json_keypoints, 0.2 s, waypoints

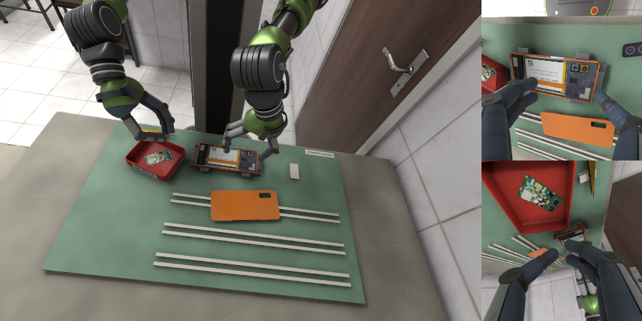R 441 -91 954, 8 63 -78, -96 26 11, 8, tips 0 -13 145, 12 12 147, -12 12 147. L 438 104 919, -1 -27 -96, 5 96 -27, 78, tips 0 54 145, 12 -41 146, -12 -41 147. Base. Camera 797 58 1388, -57 7 -82, -6 99 13
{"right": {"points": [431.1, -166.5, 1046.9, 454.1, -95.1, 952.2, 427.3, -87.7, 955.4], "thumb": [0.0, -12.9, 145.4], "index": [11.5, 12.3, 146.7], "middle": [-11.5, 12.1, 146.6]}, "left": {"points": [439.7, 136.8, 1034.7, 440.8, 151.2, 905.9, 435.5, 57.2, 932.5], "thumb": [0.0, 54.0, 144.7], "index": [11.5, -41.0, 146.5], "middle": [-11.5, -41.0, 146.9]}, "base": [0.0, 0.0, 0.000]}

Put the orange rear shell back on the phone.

{"right": {"points": [431.1, -167.8, 1046.3, 454.2, -96.3, 951.6, 427.2, -88.9, 954.8], "thumb": [0.0, -13.2, 145.3], "index": [11.5, 12.6, 147.4], "middle": [-11.5, 12.4, 146.5]}, "left": {"points": [453.4, 134.4, 1036.7, 458.1, 146.0, 909.5, 441.1, 63.0, 931.5], "thumb": [0.0, 43.0, 145.6], "index": [11.5, -41.4, 146.5], "middle": [-11.5, -41.3, 146.9]}, "base": [-0.1, -0.3, -0.001]}
